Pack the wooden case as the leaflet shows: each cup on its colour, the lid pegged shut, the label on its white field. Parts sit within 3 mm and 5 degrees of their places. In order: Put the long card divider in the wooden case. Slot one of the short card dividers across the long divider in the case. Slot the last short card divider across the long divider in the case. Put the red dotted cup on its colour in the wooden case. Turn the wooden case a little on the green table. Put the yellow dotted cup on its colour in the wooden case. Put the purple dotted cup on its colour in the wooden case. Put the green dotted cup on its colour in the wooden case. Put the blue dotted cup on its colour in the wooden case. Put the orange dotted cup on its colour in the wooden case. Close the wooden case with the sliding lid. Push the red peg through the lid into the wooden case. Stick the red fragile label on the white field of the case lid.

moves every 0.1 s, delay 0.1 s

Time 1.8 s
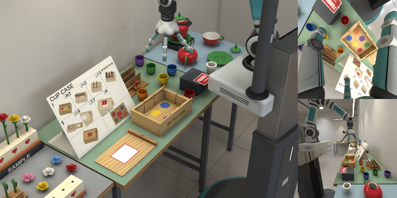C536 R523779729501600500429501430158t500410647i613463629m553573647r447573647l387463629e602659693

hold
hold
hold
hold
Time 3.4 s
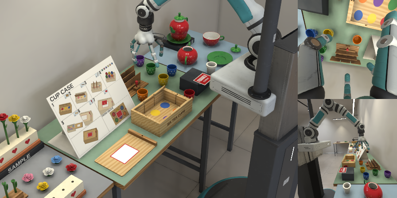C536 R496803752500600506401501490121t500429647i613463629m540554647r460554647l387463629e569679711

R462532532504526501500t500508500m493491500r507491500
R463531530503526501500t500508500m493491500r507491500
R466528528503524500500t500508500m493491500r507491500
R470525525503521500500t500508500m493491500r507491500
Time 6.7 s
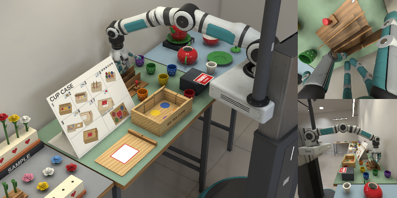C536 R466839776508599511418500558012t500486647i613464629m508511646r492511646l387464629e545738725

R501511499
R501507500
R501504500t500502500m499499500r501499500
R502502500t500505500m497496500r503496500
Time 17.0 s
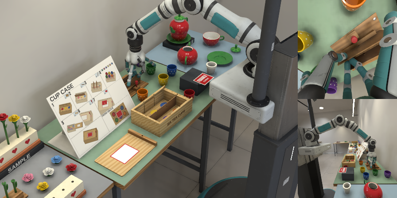C536 R485844774500600500418500558011t500487647i612463629m508511647r492511646l388463629e554720729

R501500500t500505500m496495499
Rt500505500m495494501r503496500
Rt500505500m495494501r504495501
Rt500500499m498499498r505494501
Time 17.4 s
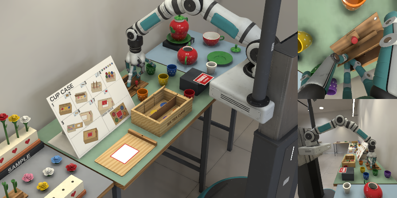C536 R485845774500600500418500558004t500491647i612463629m506508648r493508647l388463629e553721729

Rt500504497m495495495r504497497
R502498500t500508495i497501503m494492493r505495494l503501503
R501484499500498500500t500511494i494502505m492491493r506494492l506502505
R503468497500493500500
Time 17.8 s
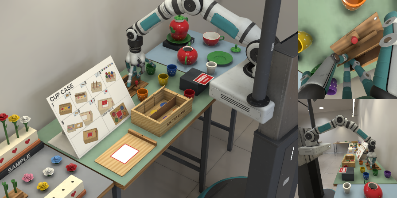C536 R485845774500600500418500558002t500491647i612464630m506507649r493507649l388464630e554720729

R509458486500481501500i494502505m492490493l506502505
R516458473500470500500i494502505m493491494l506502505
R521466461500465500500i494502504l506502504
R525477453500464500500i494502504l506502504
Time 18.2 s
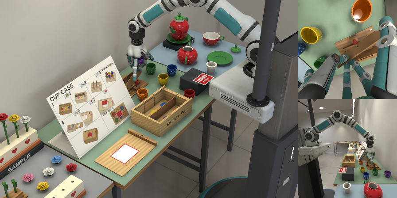C536 R488830768499600500406499535001t500492647i605466636m505506648r493507647l395466636e559707724

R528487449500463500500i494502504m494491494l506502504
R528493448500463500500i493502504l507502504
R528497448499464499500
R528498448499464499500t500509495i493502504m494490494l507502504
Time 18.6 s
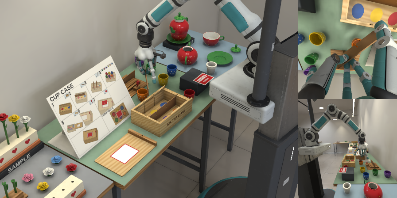C536 R499823747499600501402499482001t500492647i598468641m505507648r493506647l402468641e567691713

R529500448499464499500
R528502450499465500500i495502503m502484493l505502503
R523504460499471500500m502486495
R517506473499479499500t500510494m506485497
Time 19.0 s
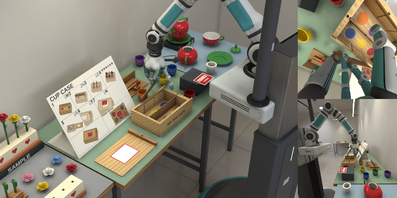C536 R510823725499600500424499435008t500492647i591470644m492513646r488499645l409470644e573683702

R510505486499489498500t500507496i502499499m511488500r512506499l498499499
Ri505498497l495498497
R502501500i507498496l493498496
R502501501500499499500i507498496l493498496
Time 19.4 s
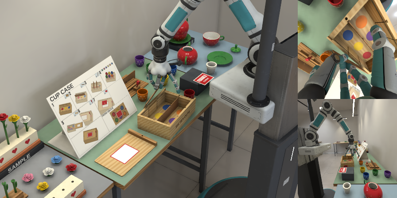C536 R514825718499600499437498422011t500491647i591470644m488512645r485497644l409470644e574681700

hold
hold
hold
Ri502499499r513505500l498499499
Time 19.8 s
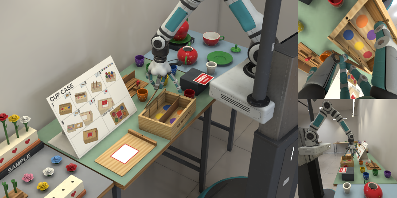C536 R514825718498600499437498422011t500491647i598468641m489512645r485498644l402468641e574681700

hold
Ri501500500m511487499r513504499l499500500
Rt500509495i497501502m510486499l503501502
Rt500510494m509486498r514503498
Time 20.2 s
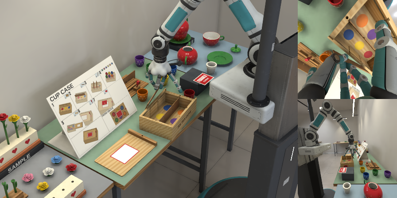C536 R514825718499600499438498422011t500491648i600467640m489512645r486498645l400467640e574681700

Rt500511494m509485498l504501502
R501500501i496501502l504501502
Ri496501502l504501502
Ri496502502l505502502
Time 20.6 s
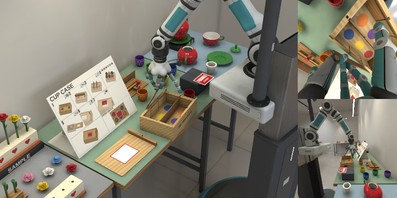C536 R514825718499600499438498422010t500491647i596469642m489512645r486497645l405469642e574681700

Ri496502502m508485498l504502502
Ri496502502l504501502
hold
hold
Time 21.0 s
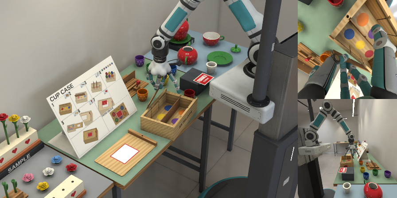C536 R514825718499600499437498422010t500491647i591471644m490512646r486497645l410471644e574681700

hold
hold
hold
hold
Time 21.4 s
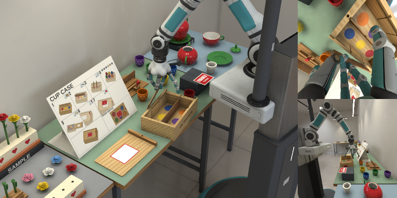C536 R514825718499600499437498422009t500491647i590471645m490512646r487498645l411471645e574682700

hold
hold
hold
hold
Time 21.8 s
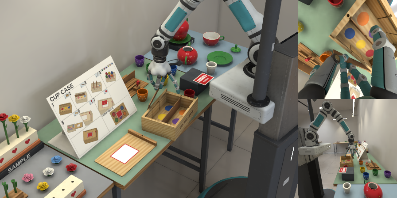C536 R514825718499600499437498422009t500491647i590471645m490512647r487498645l411471645e574682700

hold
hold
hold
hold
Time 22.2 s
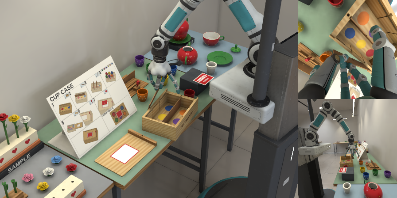C536 R514825718499600499437498422008t500491647i590471645m491512647r487498645l411471645e574682700

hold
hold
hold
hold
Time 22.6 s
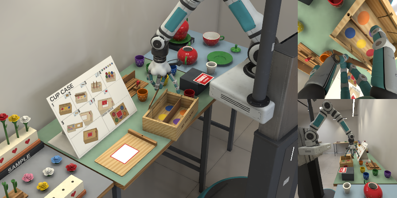C536 R514825718499600499437498422008t500491647i590471645m491512647r487498645l411471645e574682700

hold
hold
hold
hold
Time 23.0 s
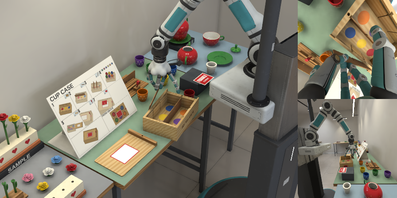C536 R514825718499600499437498422008t500492647i590471645m491511647r487498645l411471645e574682700

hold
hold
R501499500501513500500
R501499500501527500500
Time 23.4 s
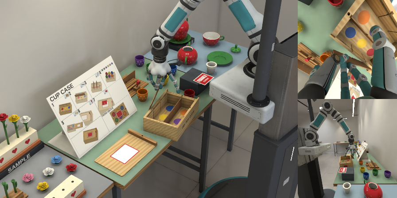C536 R514825718499600499437499422008t500492647i590471645m492511647r488498645l411471645e574682700

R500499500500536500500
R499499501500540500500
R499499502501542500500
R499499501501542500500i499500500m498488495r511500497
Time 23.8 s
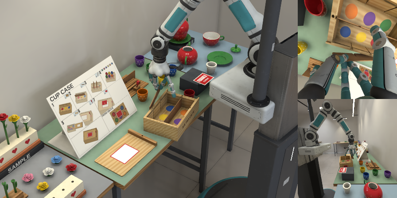C536 R514825718499600500408499460003t500492647i590471645m497509648r489500645l411471645e574682700

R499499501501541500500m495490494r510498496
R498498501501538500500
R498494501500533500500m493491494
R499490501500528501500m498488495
